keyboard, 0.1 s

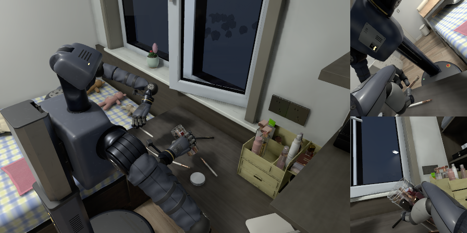R 46 749 890, 27 35 89, 77 -64 2, 36, tips 15 21 125, 20 81 127, 4 63 125, -12 77 122, -28 82 109. L -188 762 973, 3 96 -27, 52 21 83, 0, tips 17 -36 106, 19 -55 108, 7 -45 65, -10 -43 58, -22 -42 52. Base. Camera 880, 0 57 82, 100 0 0

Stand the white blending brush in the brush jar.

R> d3 s4 x15 L> d14 r21 s4 k2 q4 j6 index 0 1 -1 middle 0 0 -1 ring 0 0 -1
